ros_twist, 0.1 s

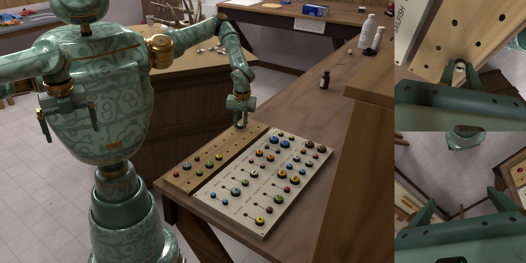R 324 -126 236, 0 0 -100, 0 100 0, 110. L 223 496 19, 0 0 -100, -66 -75 0, 25. Base. Camera 1139 -138 699, -76 36 -54, 45 89 -3

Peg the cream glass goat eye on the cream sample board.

right_twist: {linear: {x: 0.000, y: 0.000, z: 0.000}, angular: {x: 0.00, y: 0.00, z: 0.00}}
right_gripper: {position: 0.110}
left_twist: {linear: {x: 0.028, y: -0.013, z: 0.099}, angular: {x: -0.07, y: -0.05, z: 0.37}}
left_gripper: {position: 0.000}
cmd_vel: {linear: {x: 0.000, y: 0.000}, angular: {z: 0.00}}
